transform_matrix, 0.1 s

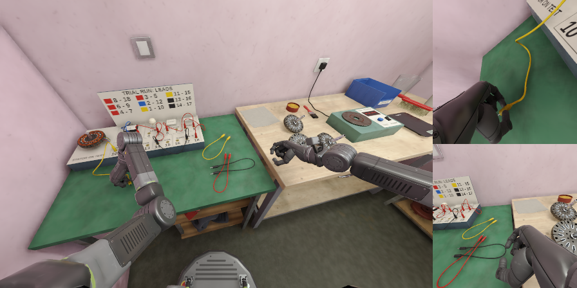R 460 -231 988, 3 67 -74, 100 -4 0, 11, tips 18 28 106, 17 66 108, 7 43 75, -10 40 66, -21 39 60. L 410 390 869, -8 -18 -98, 59 -80 10, 1, tips 18 -35 106, 19 -57 108, 7 -45 63, -10 -42 57, -22 -41 51. Base. Head 0 45. Camera 75 -1 1459, 70 0 -71, 0 -100 0
right matrix: 0.026 0.999 0.026 0.460 0.742 -0.037 0.669 -0.231 0.670 0.001 -0.743 0.988; gripper: 0.011; thumb: 0.018 0.028 0.106; index: 0.017 0.066 0.108; middle: 0.007 0.043 0.075; ring: -0.010 0.040 0.066; little: -0.021 0.039 0.060
left matrix: 0.800 0.595 -0.082 0.410 0.575 -0.798 -0.178 0.390 -0.172 0.095 -0.981 0.869; gripper: 0.001; thumb: 0.018 -0.035 0.106; index: 0.019 -0.057 0.108; middle: 0.007 -0.045 0.063; ring: -0.010 -0.042 0.057; little: -0.022 -0.041 0.051
base: 0.000 0.000 0.000
head: -0.001 0.784

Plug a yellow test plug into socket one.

right matrix: 0.026 0.999 0.026 0.460 0.742 -0.037 0.669 -0.232 0.669 0.002 -0.743 0.988; gripper: 0.012; middle: 0.006 0.043 0.074; ring: -0.010 0.040 0.067
left matrix: 0.704 0.707 -0.065 0.392 0.687 -0.702 -0.188 0.369 -0.178 0.088 -0.980 0.859; gripper: 0.000; thumb: 0.019 -0.043 0.102; index: 0.020 -0.049 0.103; ring: -0.010 -0.044 0.056; little: -0.021 -0.042 0.051
head: -0.002 0.784
